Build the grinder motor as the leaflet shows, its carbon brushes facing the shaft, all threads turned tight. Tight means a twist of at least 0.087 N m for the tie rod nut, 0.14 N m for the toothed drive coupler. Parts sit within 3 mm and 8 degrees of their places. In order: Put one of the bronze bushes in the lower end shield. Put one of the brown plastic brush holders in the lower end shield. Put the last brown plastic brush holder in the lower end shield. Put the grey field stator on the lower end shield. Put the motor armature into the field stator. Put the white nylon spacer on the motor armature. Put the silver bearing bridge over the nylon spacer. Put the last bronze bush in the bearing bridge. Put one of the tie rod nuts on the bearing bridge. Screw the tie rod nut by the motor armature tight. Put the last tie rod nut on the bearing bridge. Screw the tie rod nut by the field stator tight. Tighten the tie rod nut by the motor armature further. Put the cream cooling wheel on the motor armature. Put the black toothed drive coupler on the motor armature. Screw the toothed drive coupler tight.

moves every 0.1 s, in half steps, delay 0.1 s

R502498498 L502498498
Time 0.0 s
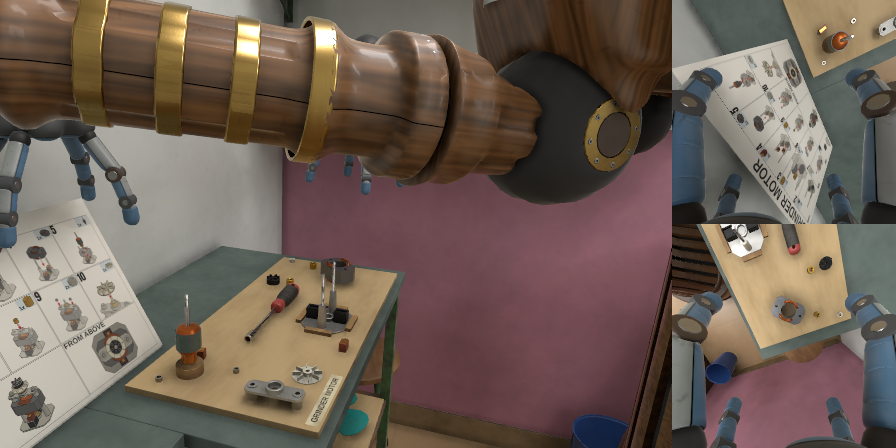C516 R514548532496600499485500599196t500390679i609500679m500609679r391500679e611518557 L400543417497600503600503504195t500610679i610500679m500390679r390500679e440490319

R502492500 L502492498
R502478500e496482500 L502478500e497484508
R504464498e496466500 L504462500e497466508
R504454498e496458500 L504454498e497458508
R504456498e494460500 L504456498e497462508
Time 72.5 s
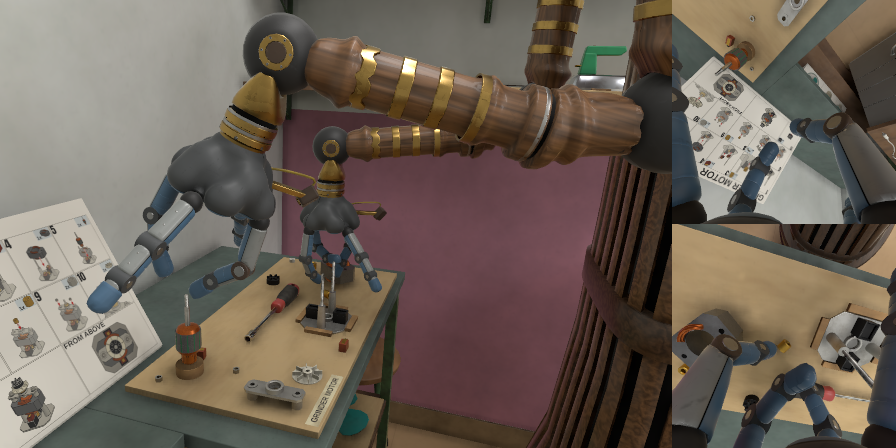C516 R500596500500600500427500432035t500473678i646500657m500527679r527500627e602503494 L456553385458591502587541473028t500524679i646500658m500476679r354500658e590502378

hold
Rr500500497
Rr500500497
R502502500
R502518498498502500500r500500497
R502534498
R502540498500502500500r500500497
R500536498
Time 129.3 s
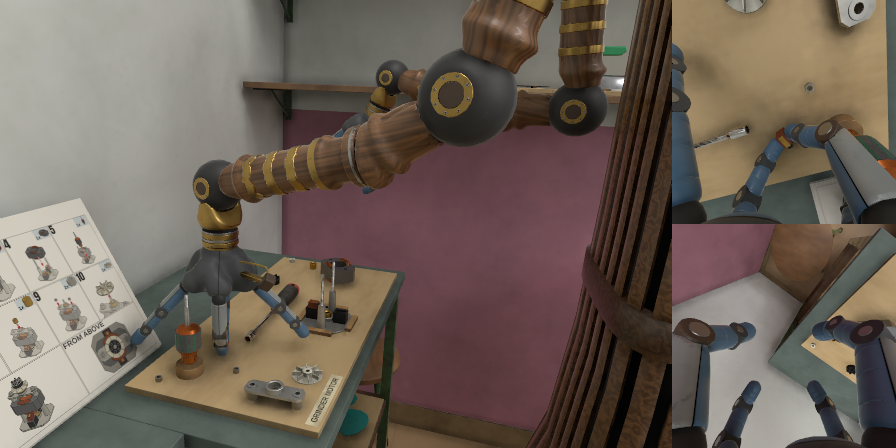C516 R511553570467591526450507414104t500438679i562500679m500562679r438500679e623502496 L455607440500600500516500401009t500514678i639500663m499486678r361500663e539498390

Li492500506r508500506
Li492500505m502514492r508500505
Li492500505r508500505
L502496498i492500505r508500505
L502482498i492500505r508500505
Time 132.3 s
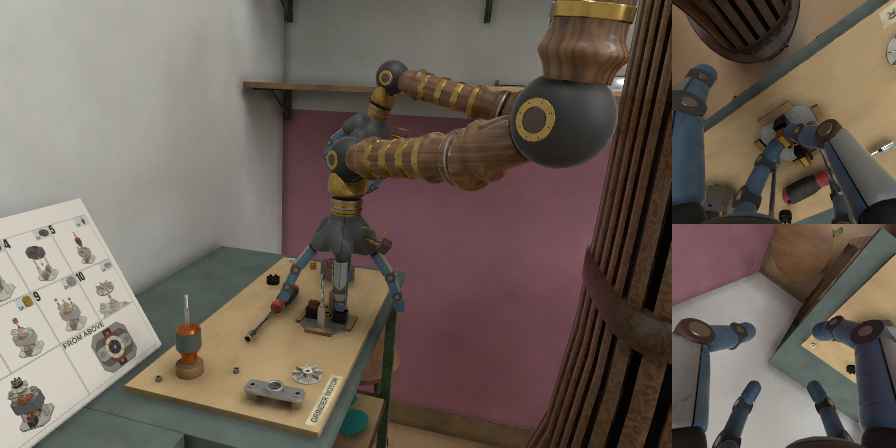C516 R511553570467591526450507414104t500438679i562500679m500562679r438500679e623502497 L507598470499600500489500401009t500514678i616500677m500486679r384500677e565503386

L500502496500502500500
L500504496500504500500
L500506498
L502506498
L502506498
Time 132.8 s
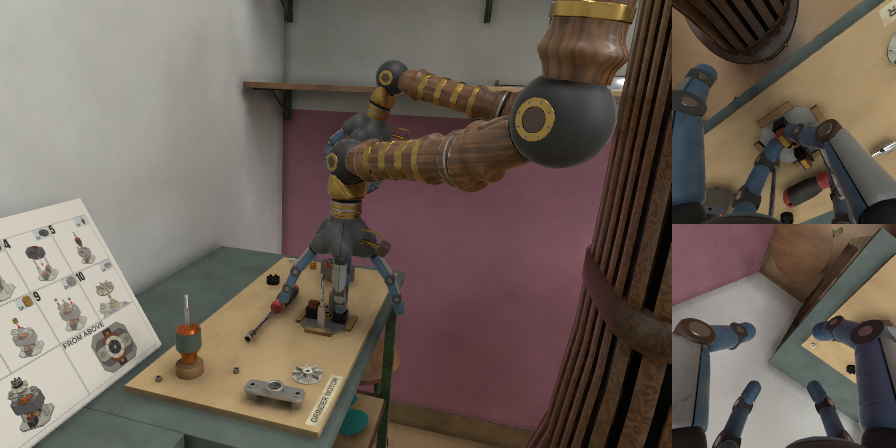C516 R511553570467591526450507414104t500438679i562500679m500562679r438500679e622502497 L507600470499600500488500401009t500514678i616500677m500486679r384500677e565503387

L502506498
L502506498
L502506496
hold
hold
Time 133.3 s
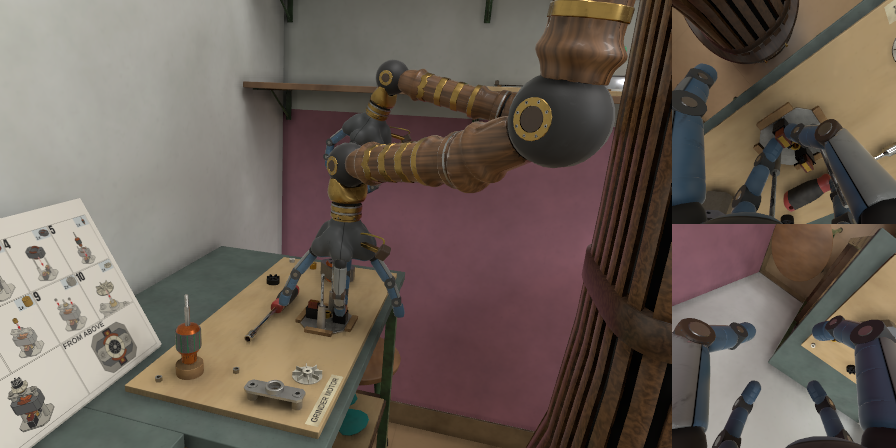C516 R511553570467591526450507414104t500438679i562500679m500562679r438500679e623502497 L507601470499600500488500401009t500514678i616500677m500486678r384500677e565503387

R499498486501488492500 Lt500495497m501507496
R498500474503474484500 Lt500501500m500501500
R494506464501470482500 Lm500499500
R495514458501470482500 L502500496t500501500m500498500
R495520452499470482500 L502490496t500501499m500497500
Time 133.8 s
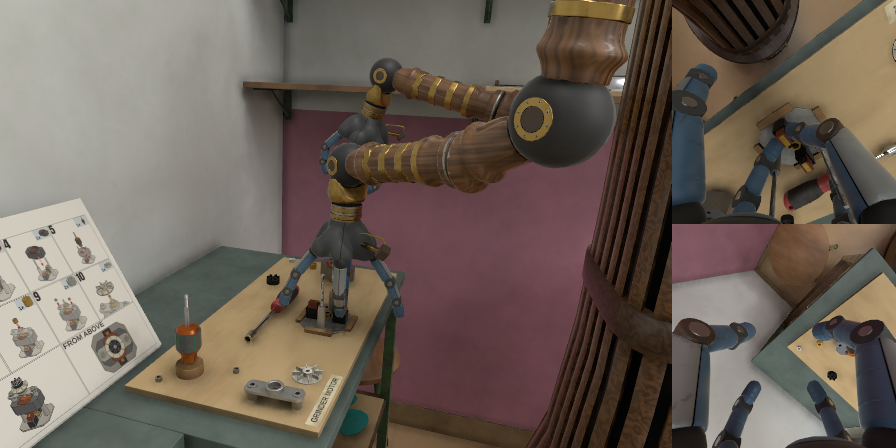C516 R510555563474594521470513406104t500438679i562500679m500562679r438500679e619502498 L507601470499600500488500401012t500517679i616500677m500485678r384500677e565503387

R495524448499470484500 L502478496t500502499m500496500
R494526445499470484500 L502464498t500505500i513500493m500495500r488500493
R494530445497470484500 L500454498t500504501i519500490r483500491
R494534445497470486500 L500440498i519500488r480500488
R494538445497470486500 L499428492500498502500i514500490r484500489
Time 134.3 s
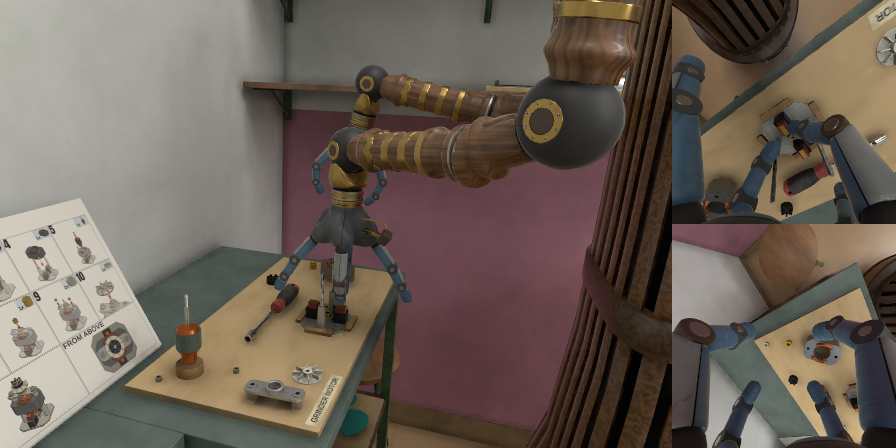C516 R508564549483598513500514401104t500438679i562500679m500562679r438500679e616502498 L507590470499600500488500401023t500521679i635500667m500479678r368500668e567503385

R493540447495470486500 L486422469500492506500i506500495r488500490
R493544447495468486500 L472426442501486510500i507500495r492500493
R495548448495468488500 L461438423501482512500r495500496
R495554450495470488500 L455448415501482512500i505500496r497500498
R495564454493470490500 L452456411501484512500i506500494
